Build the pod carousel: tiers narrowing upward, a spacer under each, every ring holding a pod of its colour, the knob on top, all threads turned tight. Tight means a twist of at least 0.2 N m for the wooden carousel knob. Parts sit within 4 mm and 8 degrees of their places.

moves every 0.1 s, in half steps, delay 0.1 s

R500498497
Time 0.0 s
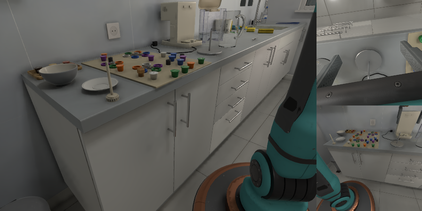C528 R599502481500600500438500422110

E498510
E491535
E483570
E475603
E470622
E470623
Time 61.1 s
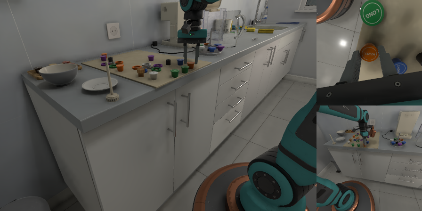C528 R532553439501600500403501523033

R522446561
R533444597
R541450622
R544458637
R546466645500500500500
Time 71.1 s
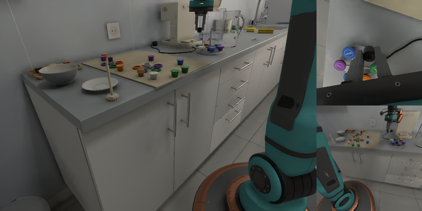C528 R556525500500600500403500523021

R595464589
R576478569
R553490549
R531498526
hold
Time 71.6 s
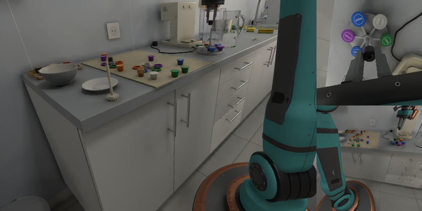C528 R571520515500600500403500523021

hold
R502496500
hold
hold
R499506496
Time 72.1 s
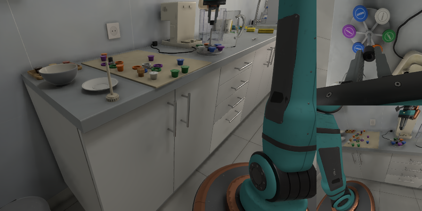C528 R572520516500600500403500523021

R499516496
R499524496
R501530496
R501530498
R501530498
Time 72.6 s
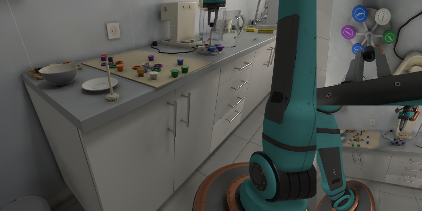C528 R572524516500600500403500523021

R501532498
R499540496
R500556498
R499570496
R501578498
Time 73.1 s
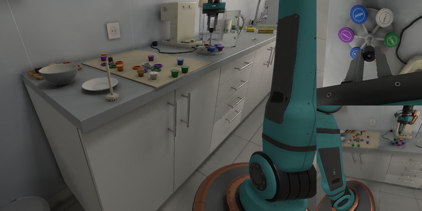C528 R572532516500600500403500523021

R501576498
R501560498
R500540498500500500512
R500520498
hold
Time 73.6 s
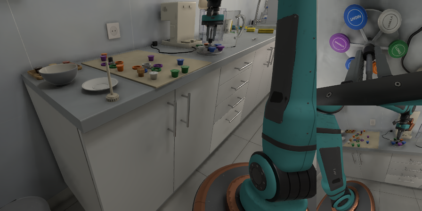C528 R572545516500600500403500523031

hold
hold
hold
R501486498
R499472494
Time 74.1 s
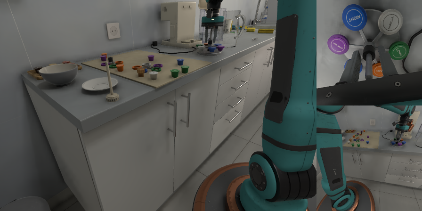C528 R572546516500600500403500523033

R492450483
R480436468
R453440439
R422454412502502500500
R392476390
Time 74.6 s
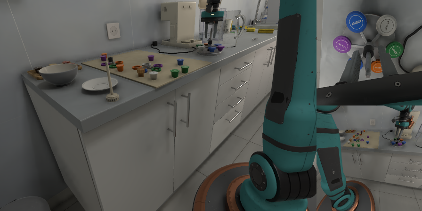C528 R569537512500600500403500523033

R373492378
R363504377
R357512376
R355518377
R353520377
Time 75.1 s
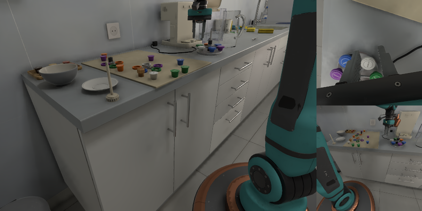C528 R545537490501600501403501524033

R353522377
R353522377
R353524377
R353526377499498502500
R353526377
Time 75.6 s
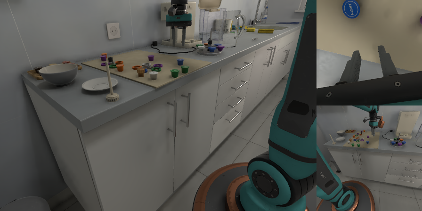C528 R517541468501600501403501524033

R356528381
R367528392
R385528406
R414526430
R441524450
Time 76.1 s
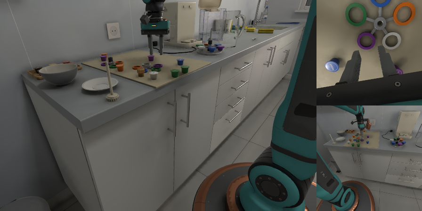C528 R492546447501600501403501523033

hold
R484510485
hold
hold
hold
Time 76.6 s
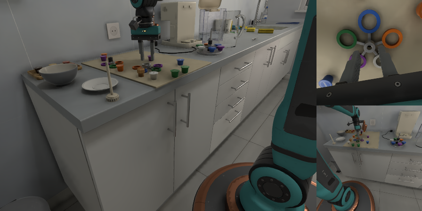C528 R486549442500600500403500523033

hold
R502506500
R502516501
R502530501
R502538501
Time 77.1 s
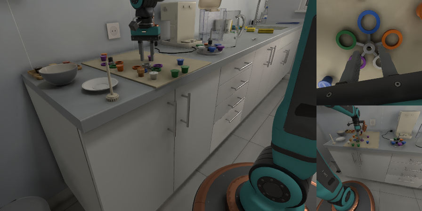C528 R486551443500600500403500523033

R500532500
R500522500
R501512498
R501504498
hold
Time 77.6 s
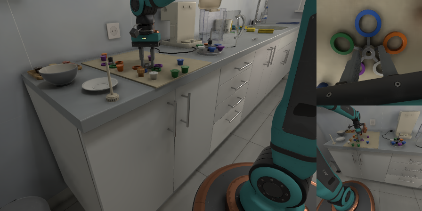C528 R486556443500600500403500523033

R501498498500500500488
hold
hold
hold
hold
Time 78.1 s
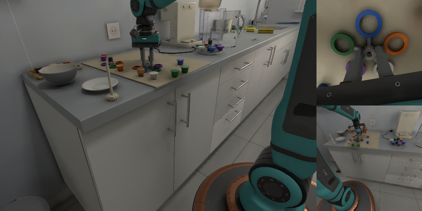C528 R486556443500600500403500523024

R500498500500500500497
hold
hold
hold
R504486501
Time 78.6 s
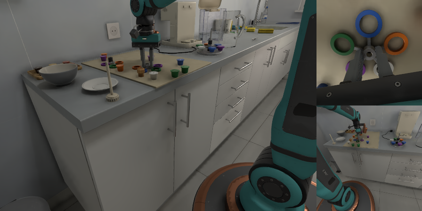C528 R486556443500600500403500523024

R510474506
R530454522
R553440541
R577432564502500500500
R595432580
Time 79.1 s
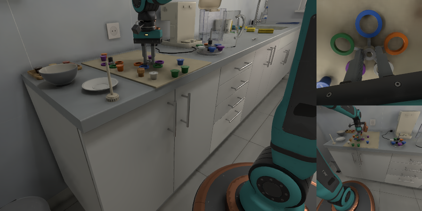C528 R491550446500600500403500523024

R607436590
R615438594
R617440596502500500500
R617442598
R617444598
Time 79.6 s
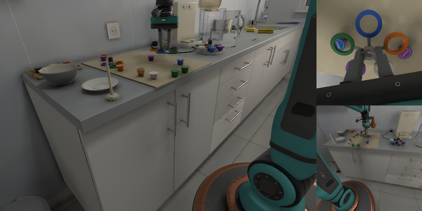C528 R510539463500600500403500523024

R618444600
R618446600
R620446599
R620448599503500497500
R620450599
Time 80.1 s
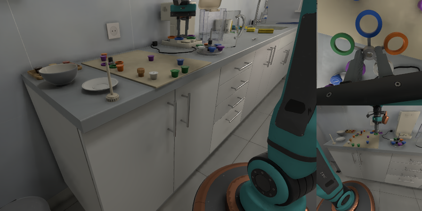C528 R532529482500600501403500523024

R620452599
R620454599
R620460601500500500500
R620466599
R615478594498500500500
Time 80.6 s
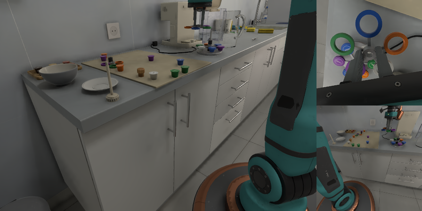C528 R554521501500600502403500523024

R605488586
R583500567
R558506546
R532506523
R516502508500500500500
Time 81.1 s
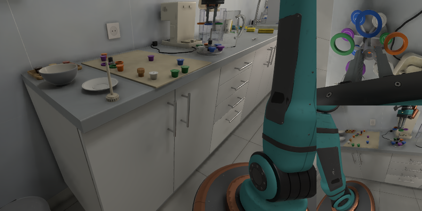C528 R571520516500600500403500523024

hold
hold
hold
hold
R499506496
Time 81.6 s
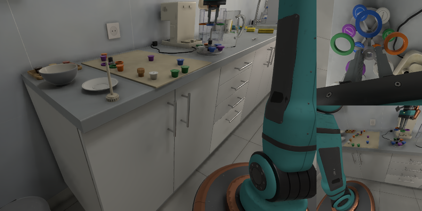C528 R573521517500600500403500523024

R499516496
R499526496
R499532496
R499532496
R499532496
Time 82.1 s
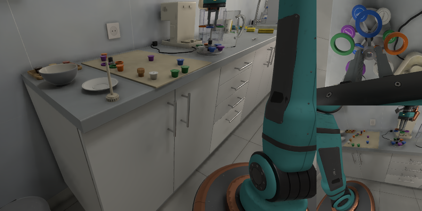C528 R572525516500600500403500523024

R499536496
R500546498
R501558498
R501566498
R501556498
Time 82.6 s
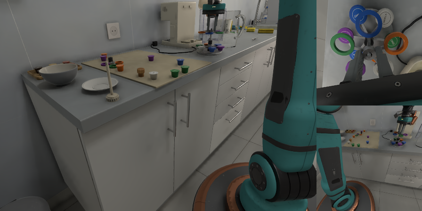C528 R572534516500600500403500523024

R500542498500500500511
R500522498
hold
hold
hold
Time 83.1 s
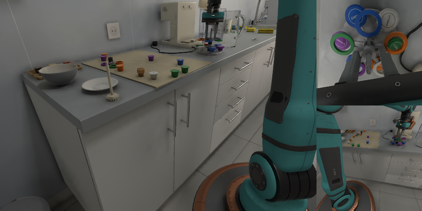C528 R572541516500600500403500523035

hold
R501486496
R499474494
R491458480
R479450462
